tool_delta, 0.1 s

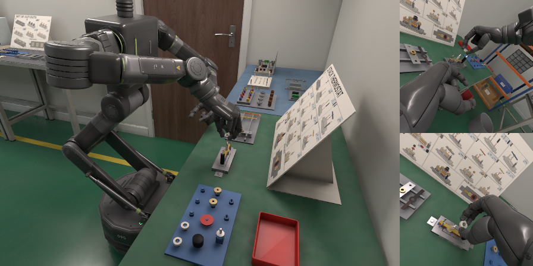R 89 397 686, 5 100 0, 95 -4 -29, 11, tips 15 33 124, 24 60 126, 6 58 126, -10 41 59, -22 41 54. L -7 421 850, -67 21 -72, -73 0 68, 19, tips 15 -23 125, 15 -71 125, 6 -44 74, -10 -40 66, -21 -39 60. Base. Camera 491, 1 50 87, 100 -1 0

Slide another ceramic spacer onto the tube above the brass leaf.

R508500519500501503489t501506498i499496499m500497499r500500500l500500500 L500500500500500500501t500500500i499500500m500500501r500499500l500500500 B500500500
